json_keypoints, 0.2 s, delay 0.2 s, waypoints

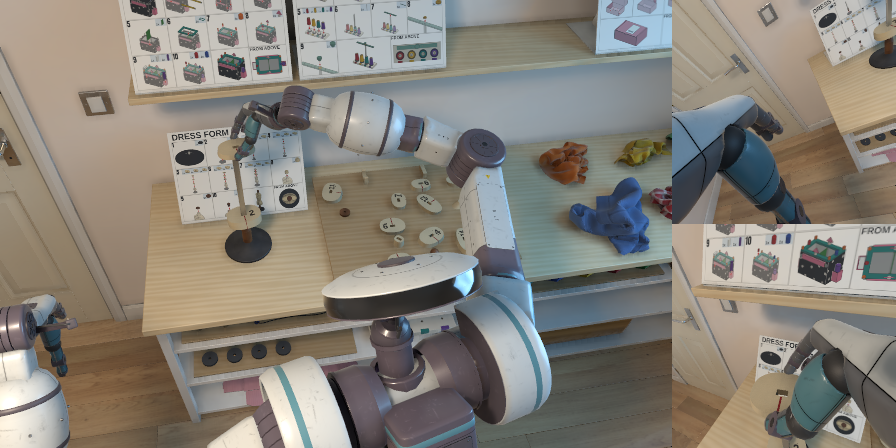R 882 87 1207, 8 56 -82, 99 -11 2, 42, tips 22 15 153, 21 97 154, 9 56 78. L 503 598 1105, 0 0 -100, -100 0 0, 119, tips 22 14 152, 30 -130 154, 6 -130 154. Base. Camera -305 301 2150, 63 -27 -73, -38 -92 1
{"right": {"points": [872.2, 19.6, 1305.8, 851.0, 90.6, 1206.6, 912.3, 83.8, 1207.7], "thumb": [21.8, 14.6, 153.3], "index": [21.0, 97.5, 154.5], "middle": [8.8, 56.1, 78.3]}, "left": {"points": [503.3, 598.1, 1224.8, 433.8, 597.9, 1104.8, 572.8, 597.7, 1104.8], "thumb": [21.5, 13.7, 151.9], "index": [29.9, -129.7, 153.6], "middle": [5.8, -130.2, 154.5]}, "base": [0.0, 0.0, 0.000]}

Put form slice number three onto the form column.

{"right": {"points": [872.7, 27.5, 1297.9, 860.1, 98.0, 1198.8, 905.8, 92.3, 1199.7], "thumb": [21.7, 29.9, 152.2], "index": [22.8, 82.7, 153.1], "middle": [8.8, 56.1, 78.2]}, "left": {"points": [502.9, 596.8, 1225.8, 433.4, 596.7, 1105.9, 572.4, 596.8, 1105.8]}, "base": [-0.1, -0.1, 0.000]}
